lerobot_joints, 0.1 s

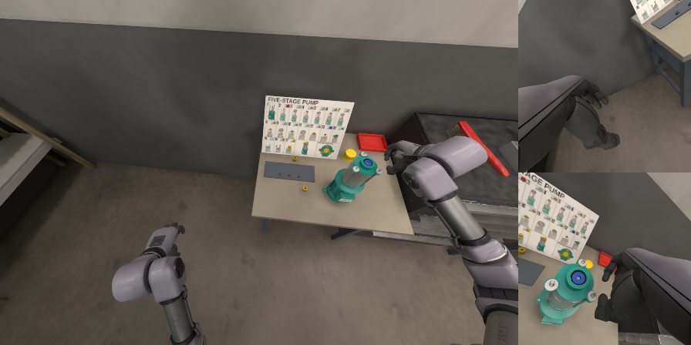R joints 7 60 121 37 -89 54, 474 -491 1066, 0 2 -100, 87 -50 -1, 13, tips 15 27 108, 23 65 110, 5 44 74, -11 40 66, -27 37 59. L joints -15 -8 140 -7 -88 -9, 346 262 915, -1 6 -100, -100 2 1, 59, tips 15 -10 125, 24 -84 126, 5 -84 125, -14 -85 122, -36 -84 109. Torso joints 478. Base. Camera 225 -9 1574, 48 -7 -87, -14 -99 0
{"right_j1.pos": 6.7, "right_j2.pos": 60.0, "right_j3.pos": 121.4, "right_j4.pos": 37.3, "right_j5.pos": -89.3, "right_j6.pos": 53.6, "right_grip.pos": 13, "right_thumb_x.pos": 15.3, "right_thumb_y.pos": 26.9, "right_thumb_z.pos": 108.5, "right_index_x.pos": 22.5, "right_index_y.pos": 65.4, "right_index_z.pos": 110.1, "right_middle_x.pos": 5.0, "right_middle_y.pos": 43.8, "right_middle_z.pos": 73.7, "right_ring_x.pos": -11.3, "right_ring_y.pos": 40.2, "right_ring_z.pos": 65.6, "right_little_x.pos": -27.0, "right_little_y.pos": 37.4, "right_little_z.pos": 59.3, "left_j1.pos": -15.0, "left_j2.pos": -7.7, "left_j3.pos": 140.0, "left_j4.pos": -6.7, "left_j5.pos": -88.3, "left_j6.pos": -8.7, "left_grip.pos": 62, "left_thumb_x.pos": 15.2, "left_thumb_y.pos": -9.7, "left_thumb_z.pos": 124.7, "left_index_x.pos": 23.9, "left_index_y.pos": -84.2, "left_index_z.pos": 125.8, "left_middle_x.pos": 5.0, "left_middle_y.pos": -84.1, "left_middle_z.pos": 125.1, "left_ring_x.pos": -14.2, "left_ring_y.pos": -84.8, "left_ring_z.pos": 121.6, "left_little_x.pos": -35.9, "left_little_y.pos": -84.3, "left_little_z.pos": 109.4, "t1.pos": 478.0, "forward.pos": 0.0, "left.pos": 0.0, "turn_left.pos": 0.0}

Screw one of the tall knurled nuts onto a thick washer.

{"right_j1.pos": 6.8, "right_j2.pos": 59.8, "right_j3.pos": 121.4, "right_j4.pos": 37.1, "right_j5.pos": -89.5, "right_j6.pos": 53.5, "right_grip.pos": 14, "right_thumb_x.pos": 15.2, "right_thumb_y.pos": 27.0, "right_thumb_z.pos": 108.5, "right_index_x.pos": 22.0, "right_index_y.pos": 65.5, "right_index_z.pos": 110.0, "right_middle_x.pos": 5.0, "right_middle_y.pos": 43.9, "right_middle_z.pos": 73.5, "right_ring_x.pos": -11.4, "right_ring_y.pos": 40.6, "right_ring_z.pos": 65.2, "right_little_x.pos": -27.3, "right_little_y.pos": 37.4, "right_little_z.pos": 59.4, "left_j1.pos": -14.9, "left_j2.pos": -7.6, "left_j3.pos": 140.0, "left_j4.pos": -6.6, "left_j5.pos": -88.4, "left_j6.pos": -8.6, "left_grip.pos": 62, "left_thumb_x.pos": 15.3, "left_thumb_y.pos": -9.4, "left_thumb_z.pos": 124.7, "left_index_x.pos": 23.6, "left_index_y.pos": -84.4, "left_index_z.pos": 125.8, "left_middle_x.pos": 5.0, "left_middle_y.pos": -84.2, "left_middle_z.pos": 125.1, "left_ring_x.pos": -14.4, "left_ring_y.pos": -84.6, "left_ring_z.pos": 121.6, "left_little_x.pos": -35.5, "left_little_y.pos": -84.4, "left_little_z.pos": 109.4, "t1.pos": 478.0, "forward.pos": 0.0, "left.pos": 0.0, "turn_left.pos": 0.4}
